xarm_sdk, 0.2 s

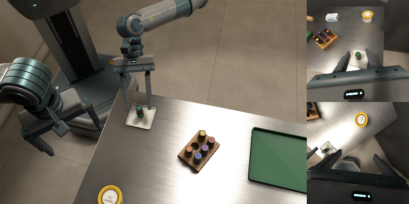R 711 -130 188, 0 0 -100, 0 -100 0, 128. L 652 82 78, 63 -32 -71, -45 -89 0, 62. Camera 1070 -43 803, -48 21 -85, 50 87 -7
right.set_servo_cartesian([710.7, -129.9, 188.0, 179.9, 0.1, 0.0])
right.set_gripper_position(850)
left.set_servo_cartesian([652.1, 81.6, 78.0, 180.0, -45.0, -26.9])
left.set_gripper_position(410)

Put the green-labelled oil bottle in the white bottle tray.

right.set_servo_cartesian([710.9, -129.8, 188.0, 179.9, 0.1, 0.0])
left.set_servo_cartesian([647.4, 83.9, 107.9, 179.9, -44.9, -27.0])
left.set_gripper_position(675)
